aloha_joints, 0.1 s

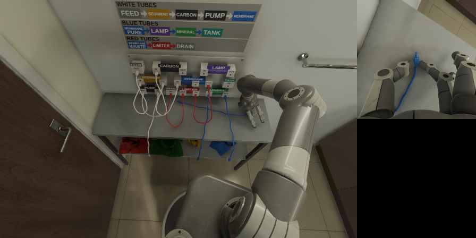R joints 13 83 36 64 121 -67 23, 743 -22 807, 9 -35 -93, -74 -65 17, 9, tips 0 -18 175, 30 95 176, 0 14 178, -30 103 173. Torso joints 915. Base. Head 22 60. Camera 2 182 1768, 47 19 -86, 37 -93 0
[0.228, 1.457, 0.629, 1.123, 2.120, -1.163, 0.405, 0.06, 0.000, -0.018, 0.175, 0.030, 0.095, 0.176, 0.000, 0.014, 0.178, -0.030, 0.103, 0.173, 0.915, 0.000, 0.000, 0.000, 0.382, 1.044]

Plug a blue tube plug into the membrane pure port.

[0.207, 1.409, 0.562, 1.250, 1.958, -1.079, 0.455, 0.00, 0.000, -0.010, 0.173, 0.030, 0.095, 0.176, 0.000, 0.003, 0.173, -0.030, 0.108, 0.170, 0.915, 0.000, 0.000, 0.000, 0.382, 1.043]
